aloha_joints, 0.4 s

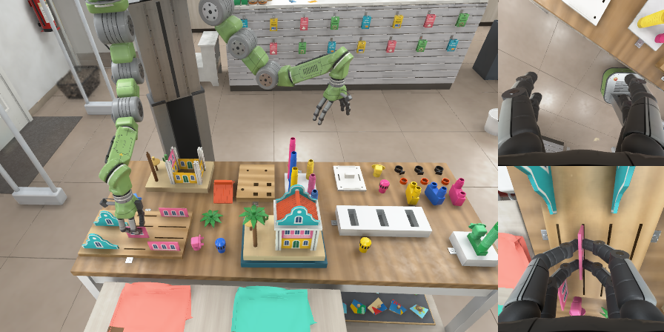R joints 20 5 45 40 149 99 -21, 552 -370 67, 11 -6 -99, -87 49 -12, 0, tips 19 -7 146, 18 7 147, -18 7 146, -18 -7 146. L joints 42 39 -8 86 109 160 157, 464 537 202, 0 0 -100, 0 -100 0, 126, tips 18 74 147, 18 -74 147, -18 -74 147, -18 74 147. Torso joints 838. Base. Camera 1361 -267 986, -67 30 -68, 44 90 -4
[0.728, 0.675, -0.135, 1.506, 1.906, 2.798, 2.748, 1.00, 0.018, 0.074, 0.147, 0.018, -0.074, 0.147, -0.018, -0.074, 0.147, -0.018, 0.074, 0.147, 0.344, 0.081, 0.790, 0.694, 2.594, 1.736, -0.365, 0.00, 0.019, -0.007, 0.146, 0.018, 0.007, 0.147, -0.018, 0.007, 0.146, -0.018, -0.007, 0.146, 0.838, 0.000, 0.000, 0.000]

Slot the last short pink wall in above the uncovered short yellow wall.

[0.729, 0.674, -0.134, 1.507, 1.905, 2.800, 2.745, 1.00, 0.018, 0.074, 0.147, 0.018, -0.074, 0.147, -0.018, -0.074, 0.147, -0.018, 0.074, 0.147, 0.266, -0.174, 1.052, 0.838, 2.489, 1.959, -0.623, 0.00, 0.019, 0.009, 0.138, 0.018, -0.017, 0.133, -0.018, -0.016, 0.133, -0.018, 0.016, 0.133, 0.838, 0.000, 0.000, 0.000]
